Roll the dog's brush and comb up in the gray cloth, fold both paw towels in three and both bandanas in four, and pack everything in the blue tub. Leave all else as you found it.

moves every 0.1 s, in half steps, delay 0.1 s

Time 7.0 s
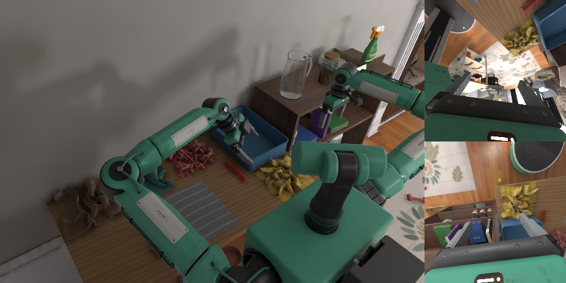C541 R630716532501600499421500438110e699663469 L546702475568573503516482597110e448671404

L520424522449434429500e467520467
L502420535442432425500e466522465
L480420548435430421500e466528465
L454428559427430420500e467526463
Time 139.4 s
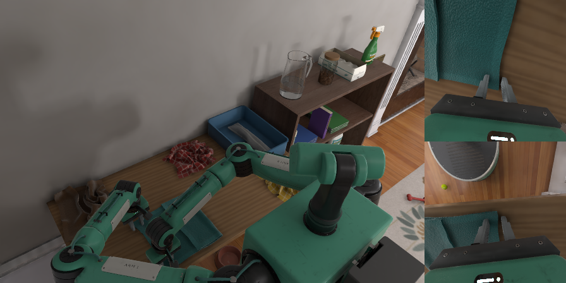C541 R471790411504600504424506435028e535713470 L438789451504600503424505435025e423707361

R505502503500500500496 L506504501498500499496
R505502503 L506504501498500499500
R507504504499500502494 L505504503499500502495
L507504504
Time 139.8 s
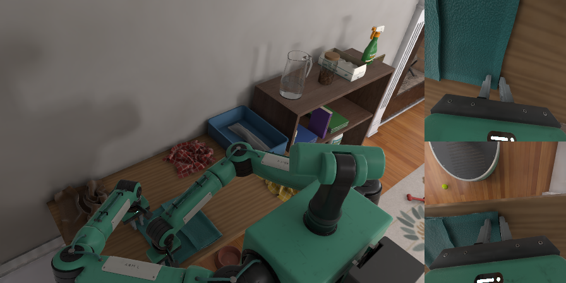C541 R472790412505600504424506435015e535713471 L438789451504600503424505435016e424707362

R507502504500500500496 L509504505500500500495
R507502504 L508504502
R506504505500500500496 L508504502500500500496
R508504506 L508504502
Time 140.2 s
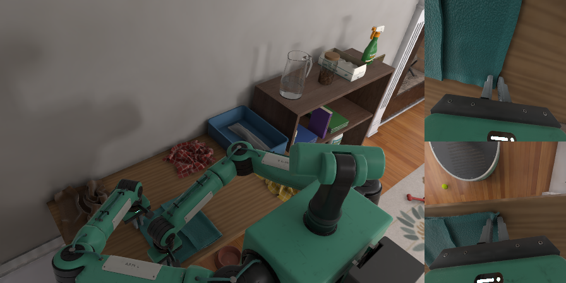C541 R472790412504600504424506435009e536713472 L439789452504600503424505435009e424707362

R508504506500500500497 L509504505500502500497
R508502506 L509504505
hold
R505504503
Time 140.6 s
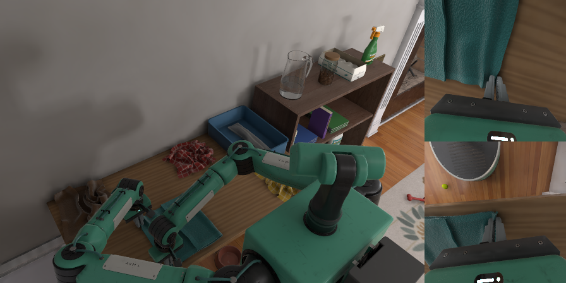C541 R473790413504600504424505435005e537713473 L440789453504600503424505436005e424707363

L504504500
L504504500500500500490
hold
L501508498
L499508497
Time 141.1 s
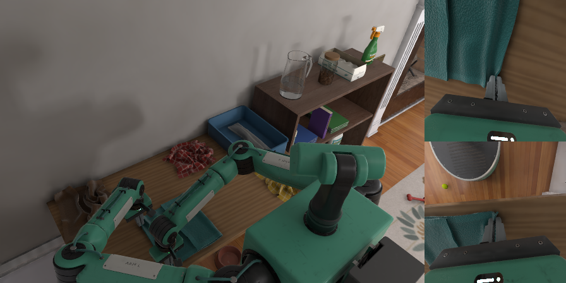C541 R474790413504600504424505435005e537713473 L441788453504600504424506436002e424707363

L499506497
hold
L499504497
hold
hold
L501506498
hold
L501504498
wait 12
L501506498
hold
L501504498
hold
hold
hold
hold
hold
hold
hold
hold
hold
hold
L501506498
hold
L501504498
hold
hold
hold
hold
hold
hold
hold
hold
L501506498
hold
L501504498
hold
hold
hold
hold
R505496503 L503498499
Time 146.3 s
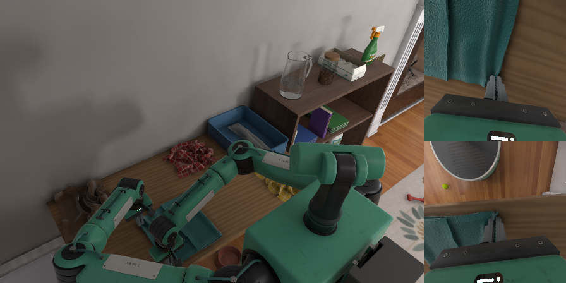C541 R474790413504600504424506435005e537713473 L441788453504600504424506436002e424707363

R508488506 L505490503
R512476508499502502500 L511476505
R516464508 L517464511499500502500
R520462510497502501500 L520460513498498504500
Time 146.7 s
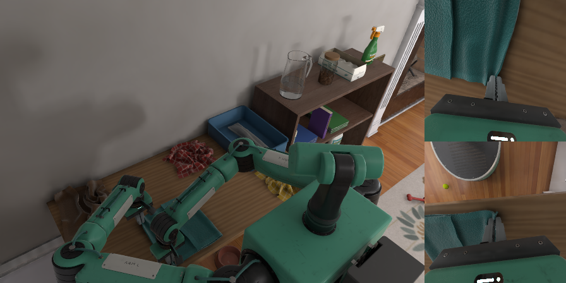C541 R475786415504600503424505435004e538712475 L442785454504600503424505436002e424706363

R521464511496500503500 L522464514496500503500
R522466514495500504500 L521466515495500504500
R523466516495500504500 L523466516495500504500
R525468517495500504500 L525468517497500505500
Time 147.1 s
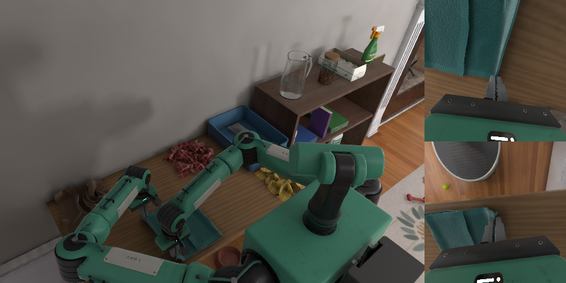C541 R479779417501600501424501436004e542709481 L446777457502600501424501435002e425703368

R526472515497500505500 L527472518497500505500
R526476515497500505500e526484529 L527474518495500506500
R527478518495500506500 L527478521494500508500
R528480519491500509500 L527482521493500510500e519480550
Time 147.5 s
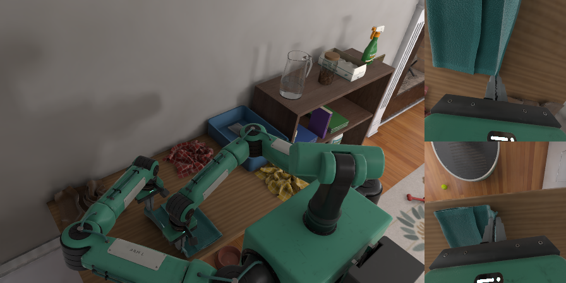C541 R483773421497600498424497435004e547705487 L451772461498600497424497435002e427700374

R530482520490500511500 L531482523492500512500e523480552
R530482520491500509500 L531482523492500512500
R531484518491500509500 L532484521492500512500
R531488518492500512500 L532488521492500512500
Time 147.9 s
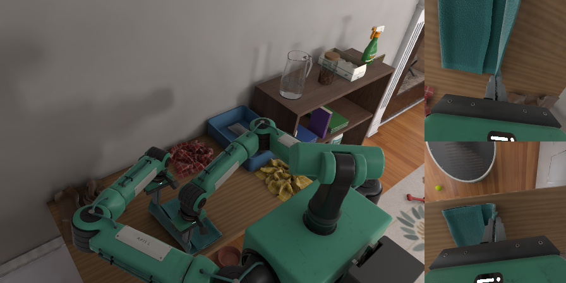C541 R488770425491599492424488436004e556705496 L456769466491599492424488436002e431696384

R530492520492500512500 L531490523492500512500
R532496521490500511500 L531496523489500512500
R532500521490500511500 L531500523489500512500
R530504520490500511500 L531504523491500513500
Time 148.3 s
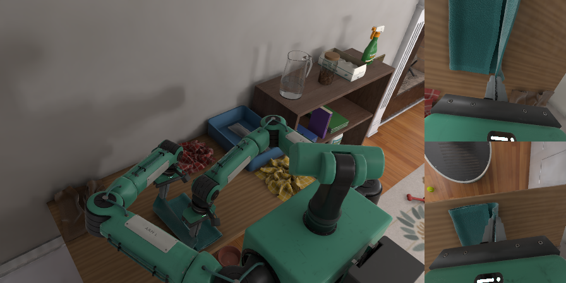C541 R495769430482597485426477437004e567707503 L463767471483597484426476437002e437694394

R530506520490500511500e562516528 L532506521491500513500
R530508520489500512500e562516523 L532508521492500512500
R531508518489500512500 L529510522492500512500
R528510519492500512500 L527512521492500512500
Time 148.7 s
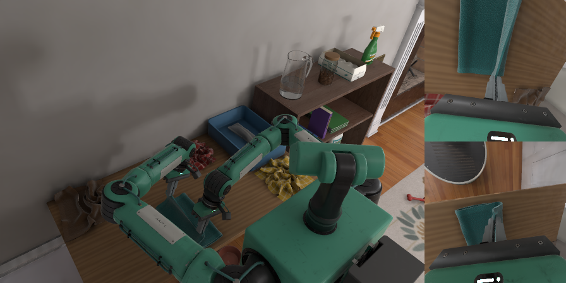C541 R501770435474594478428466439004e580710509 L469769476475594478429466439002e444694405

R525512517492500512500 L528512519492502512500
R524516515491500509500 L527514518492502512500
R526520515491500509500 L525518517493500510500
R524524515494500508500 L525524517493500510500e548516538
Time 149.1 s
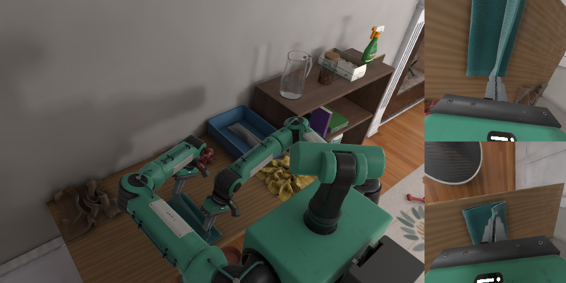C541 R506773439467590472431457442004e593715513 L475772481467590472431457442002e453697414

R522528514494500508500 L524528515495500511500e547518535
R520528513494500508500 L522528514495500509500e544522532
R519528512494500508500 L519528512495500506500e544522529
R518530509495500506500 L517530511495502506500e543524526
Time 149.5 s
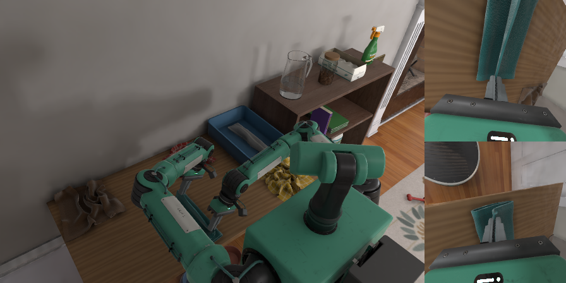C541 R511779443462587468434450444004e604720514 L479778484462587467434450444002e462700421

R516530508495500504500 L515530510e535528520
R511526505 L512524508500500504500
R505516503 L507514504
R503506499 L503506499
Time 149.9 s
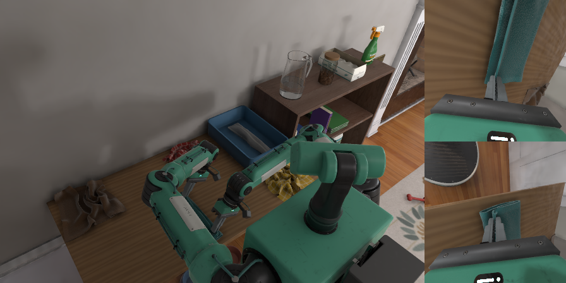C541 R514785445459585466435447445004e611724514 L482784487459584465436446445002e469705426

hold
hold
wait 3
R498500495 L496498495
hold
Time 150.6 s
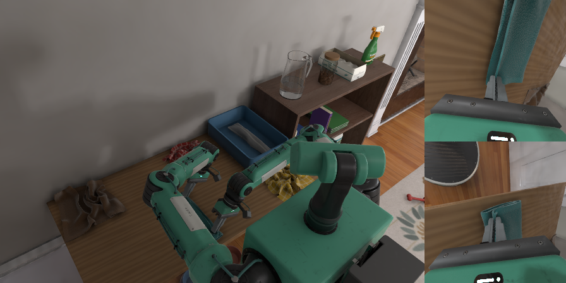C541 R514786445460585466435447445004e612724514 L483785487459584465436446445002e470706426

R498500495
hold
hold
L501500503
L504500506
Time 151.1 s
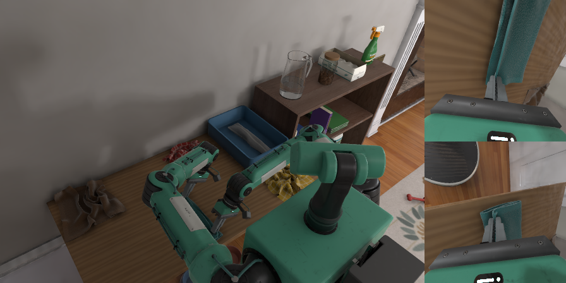C541 R514786445460585466435447445004e611725514 L482785487459584465436447445002e469706426

L505500507
L506500505500502500500
L504500505
L502498501
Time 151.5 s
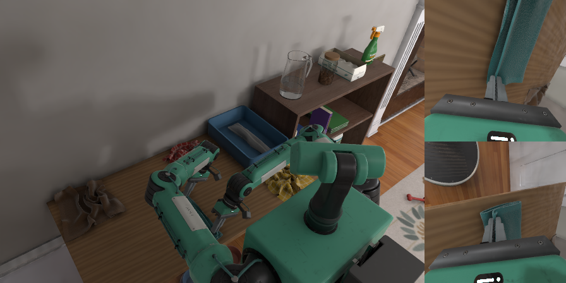C541 R514786445459585466435447445004e611725514 L483785488459584465436446445002e471706427

hold
hold
R500498496500500500511 L498498499501500498513
hold
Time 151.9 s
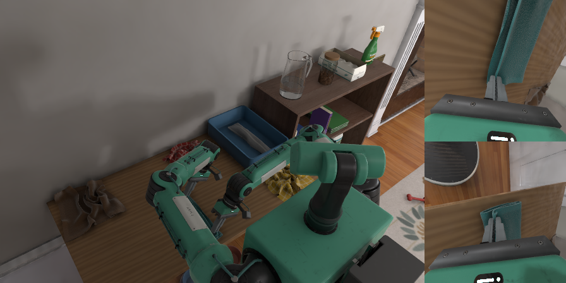C541 R514786445459585466435447445004e611725514 L483785489459584465435446446002e472706427

hold
hold
hold
hold
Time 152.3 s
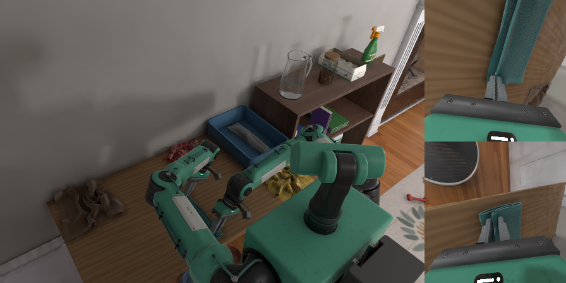C541 R514786444459585466435447445015e611725514 L483785489460585465435447446009e472706427

hold
hold
R506498501 L504498500
R511498505501498498500 L512496504503500499500
R515494510502498496500 L516492508504500497500
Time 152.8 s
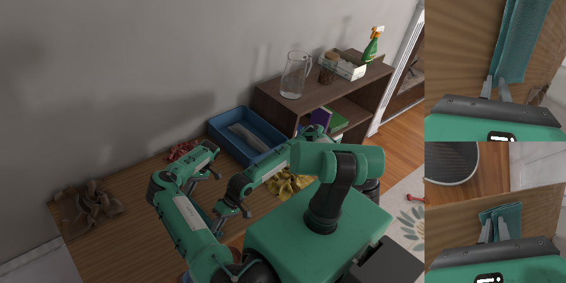C541 R515786445460585466435447445015e612725514 L484785489460585465435447445015e472707427

R516488513505500496505 L518486509505500496504
R514478512509500491500 L514478507509500491500
R513470509513500484512 L508470502514500487510
R511460505517500480500 L503458499516500481500
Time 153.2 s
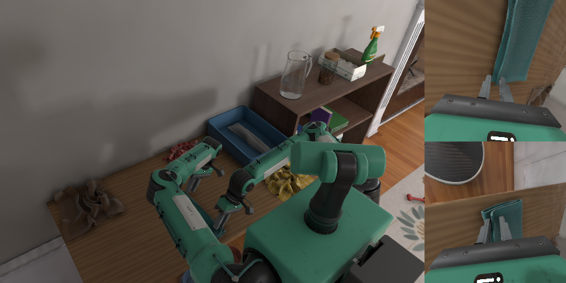C541 R518783448464588470433453443029e614721515 L487782492464588470433453443028e472705427

R507456504518500478504e449444507 L500450500518498478500e454470472
R505462503515500480500 L495450497517490480500
R503474504512500486500 L487456495514482485500
R496482507510500489500 L473464491513476489500
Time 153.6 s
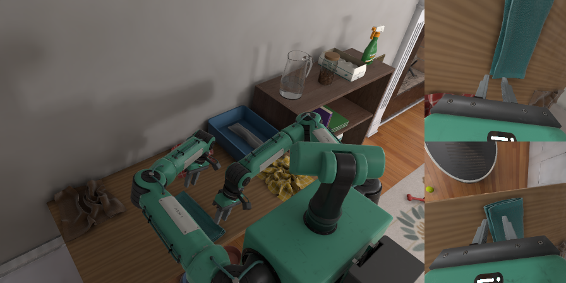C541 R519775450477595480427469438033e605711516 L486772492478595480430470435028e462699421

R491486509507498490507 L459466488512472490500
R486488513507500490500 L446468483512472490500
R486488515507500490500 L440470481511472492500
R485490517506500492500 L439472478511472492500e452490453
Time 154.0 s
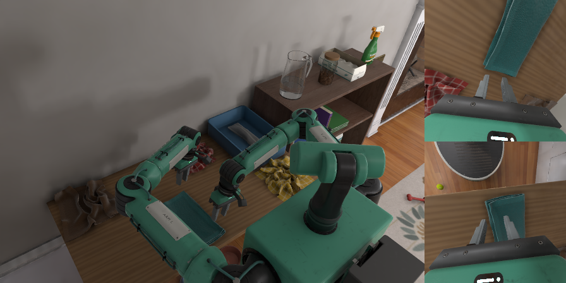C541 R517772452484598486426478437040e599707516 L477766489488598486443481420028e452697413

R485492517508500493506 L443474475511472492500e453492451
R486496513508500493500 L451478473511472492500
R487498511505500494500 L456480471507472495500
R487498511 L459482470504470497500
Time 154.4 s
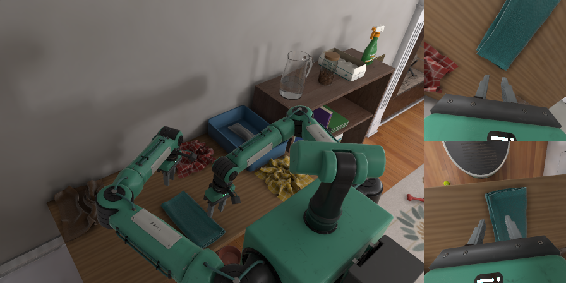C541 R514771456489599491425486436046e594704515 L466761484495600492460491409028e441695401

R486498513503500499500 L462480469503470499500e474490462
R486498513504500497500 L465482468504470500500e474490462
R487498511 L465482468504470500500e477492461
R486498509501500498500 L465484468503470499500
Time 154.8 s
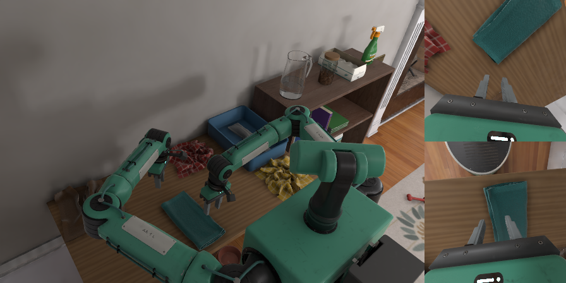C541 R511771459491599492425488435046e591703514 L458757478498600494481494402028e435694392

R488500510501500498506 L465484468503470499500
R486496511503500499500 L465480471504468500500
R488500510504500497500 L465486467504468500500
R486500511 L465488467503470499500
